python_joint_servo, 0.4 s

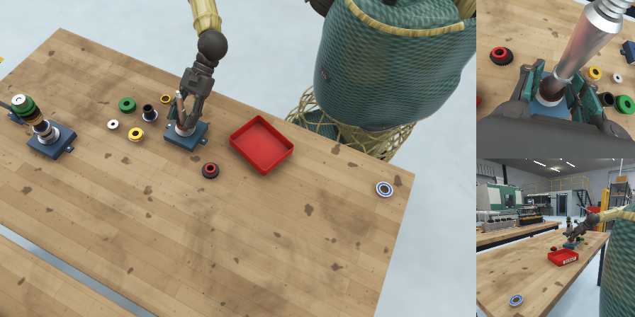R joints 116 43 68 128 56 48 70, 704 2 92, 63 42 -65, 56 -83 0, 48. Torso joints 398. Camera 805 639 966, -20 -44 -87, -92 39 1
arm.servo_j([2.023, 0.746, 1.194, 2.230, 0.977, 0.838, 1.216])
arm.gripper.move(0.048)
torso.move(0.398)

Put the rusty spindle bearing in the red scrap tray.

arm.servo_j([2.067, 0.798, 1.139, 2.188, 1.196, 0.590, 0.825])
arm.gripper.move(0.039)
